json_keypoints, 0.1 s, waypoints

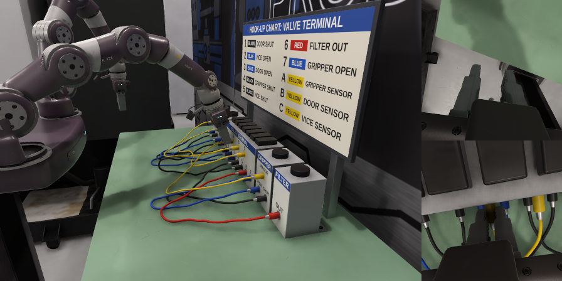R 622 37 106, 34 0 -94, -2 -100 0, 12. L 250 424 164, 0 1 -100, 18 -98 -1, 30. Base. Camera 345 -841 448, 23 91 -35, 97 -25 -1
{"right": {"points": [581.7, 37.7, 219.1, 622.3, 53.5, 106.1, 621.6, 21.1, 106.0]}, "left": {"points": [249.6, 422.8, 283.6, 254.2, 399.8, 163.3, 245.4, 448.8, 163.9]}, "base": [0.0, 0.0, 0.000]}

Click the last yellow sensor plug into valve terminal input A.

{"right": {"points": [591.1, 36.6, 219.8, 632.8, 46.9, 107.3, 632.6, 26.5, 107.2]}, "left": {"points": [248.9, 422.3, 283.8, 254.5, 399.1, 163.6, 245.6, 448.1, 164.0]}, "base": [0.4, 0.0, 0.000]}
